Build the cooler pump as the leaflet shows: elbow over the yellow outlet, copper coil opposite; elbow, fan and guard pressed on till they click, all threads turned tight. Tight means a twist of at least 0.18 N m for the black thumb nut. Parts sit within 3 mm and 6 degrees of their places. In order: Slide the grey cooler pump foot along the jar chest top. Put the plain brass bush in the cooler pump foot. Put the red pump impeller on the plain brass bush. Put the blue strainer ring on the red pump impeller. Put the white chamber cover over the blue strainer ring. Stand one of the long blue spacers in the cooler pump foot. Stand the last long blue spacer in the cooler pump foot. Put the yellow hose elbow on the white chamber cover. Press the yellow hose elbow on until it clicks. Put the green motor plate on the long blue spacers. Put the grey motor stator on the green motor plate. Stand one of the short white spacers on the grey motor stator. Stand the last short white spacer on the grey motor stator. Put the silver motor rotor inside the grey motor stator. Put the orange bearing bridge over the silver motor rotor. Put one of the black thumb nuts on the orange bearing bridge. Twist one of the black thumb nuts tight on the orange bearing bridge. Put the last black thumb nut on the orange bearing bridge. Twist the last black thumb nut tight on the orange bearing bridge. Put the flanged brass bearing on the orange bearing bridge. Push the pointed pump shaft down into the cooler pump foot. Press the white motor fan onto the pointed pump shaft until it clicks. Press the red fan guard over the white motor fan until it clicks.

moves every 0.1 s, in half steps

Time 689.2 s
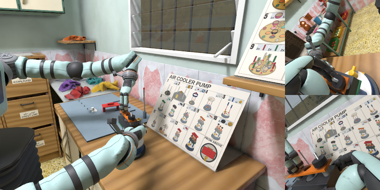C518 R490584405462526589592500539040t513516604i519568606m504568606e425579314 L484572425500600500512500599036t513487604i518438605m503438605e422541471

hold
hold
L493496496500488500500t499500500i500499500m500499500
L489494496502476501500t500501500
L488496498500478500500
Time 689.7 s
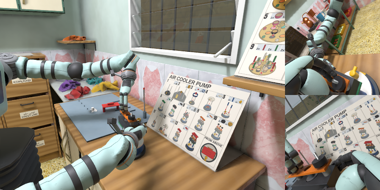C518 R490584405462526589592500539040t513516604i519568606m504568606e425579314 L483572424500600500505500600033t512484604i518438605m503438605e421543475

L490496494500482500500
L493498496500462500500
L497498498500434500500
L496498500500422500500
L496496500500422500500
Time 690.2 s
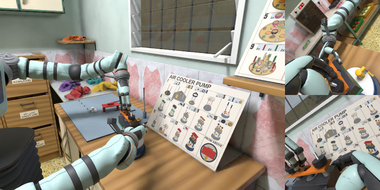C518 R490584405462526589592500539040t513516604i519568606m504568606e425579314 L482572424500600501457499590035t513484604i518437605m503437605e417547486

L498496499498422499500
L499496497498424499500
L497496496498438499500
L497496498500456500500
L498496499500476500500
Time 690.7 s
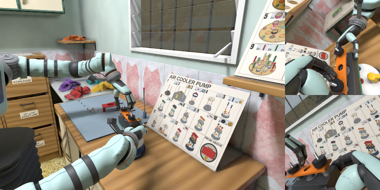C518 R490584405462526589592500539040t513516604i519568606m504568606e425579314 L482571424500600500414500552035t513484604i518437605m503437605e416543491

L498498499500492500500
hold
hold
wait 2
L497496496
hold
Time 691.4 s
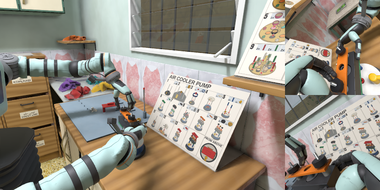C518 R490584405462526589592500539040t513516604i519568606m504568606e425579314 L482571424500600500411500546035t513484604i518437605m503437605e416543491

hold
hold
Lt500495500i500504500m500505500
hold
Lt500495500i500504500m500505500
Lt500496500i500504500m500505500
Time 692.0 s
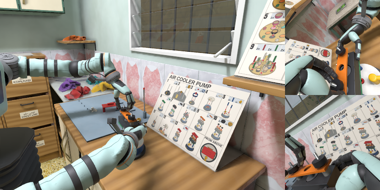C518 R490584405462526589592500539040t513516604i519568606m504568606e425579314 L482571424500600500411500546025t513480605i518441605m503443605e416543491

L498498499t500496500i500504500m500505500
Lt500501500i500504500m500505500
Lt500501500i500504500m500499500
Lt500498499i500499500m500501499
Lt501486496i500505498m500504498
Lt502476492i499512496m500508497
L498496499t502478493
Lt501480494
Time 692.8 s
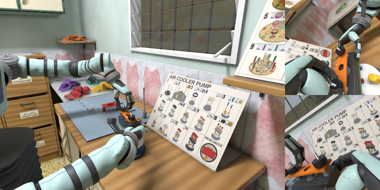C518 R490584405462526589592500539040t513516604i519568606m504568606e425579314 L482572424500600500411500546018t514477604i517446605m503446605e416543491

Lt501478492i500513495m501508497
Lt501475491i500515495m501509497
Lt501472489i500516494
Lm501510496
hold
L498496499500504500500
L498496499500514500500
L498496499500524500500
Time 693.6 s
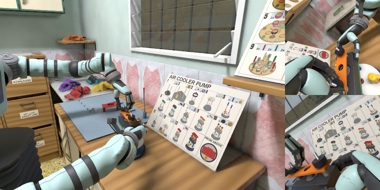C518 R490584405462526589592500539040t513516604i519568606m504568606e425579314 L482572424500600500414500552018t516477604i519446605m503446605e416543491

L498496499500534500500
L498496499500540500500
L497496498500542500500t496473488
L497496498500544500500
L496496495500544500500t494473489i499518493m501508497
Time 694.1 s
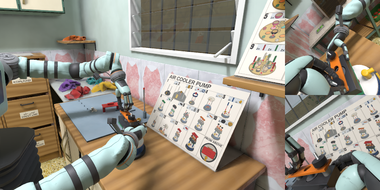C518 R490584405462526589592500539040t513516604i519567606m504568606e425579314 L482572424499600500440500580016t519475604i519445605m503448605e416546490

L496496495500542500500
L496496495500542500500t492475489i498518493
L496496495500544500500
L497496498501542498500t490475489i498516494m501509496
L498496499500538500500
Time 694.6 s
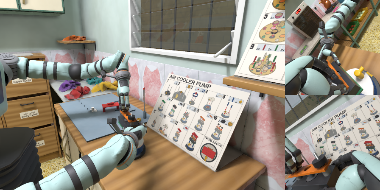C518 R490584405462526589592500539040t513516604i519567606m504568606e425579314 L482572424500600500474500597014t521474604i517447605m503448605e418546484

L498496499500530500500t488476489
L498496499501518498500
L498496499503508499500t486476489
L498496499502504501500t485476489
hold
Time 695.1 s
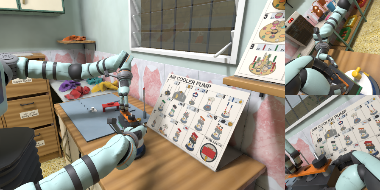C518 R490584405462526589592500539040t513516604i519567606m504568606e425579314 L482572424500600500486500599013t522473603i517447605m503448605e419545481

hold
L498498499500500500500
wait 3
Lt492485495i500510497m501505498
Lt498498500i500502500m500501500
Lt500501500i500499500m500499500
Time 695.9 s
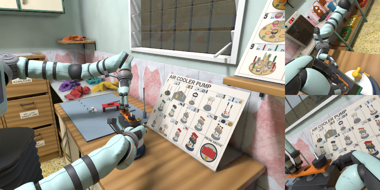C518 R490584405462526589592500539040t513516604i519567606m504568606e425579314 L482572424500600499485501599014t523474603i517446605m503448605e419545481

Lt499502500i500499500m500498500
Lt498502500i500498500m500497500
Lt498502500i500497500m500497500
Lt495507500i500493500m500492500
L497496498t492508501i500494500
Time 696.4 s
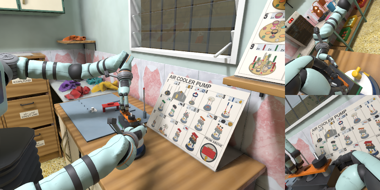C518 R490584405462526589592500539040t513516604i519567606m504568606e425579314 L482572424500600499486501599026t521479604i517440605m503442605e420545481

Lt491507501i500497500m501495500
Lt494503500
Lt497500500
hold
hold
L499470502
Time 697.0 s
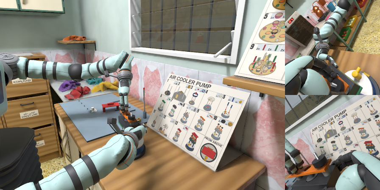C518 R490584405462526589592500539040t513516604i519567606m504568606e425579314 L482572424500600499486501599032t513483604i517439605m504439605e420545481

L501446507t499503500i500497500m500497500
L503444523502496501500
L507456536502490501500
L506476533501480498500
L504498525501470498500
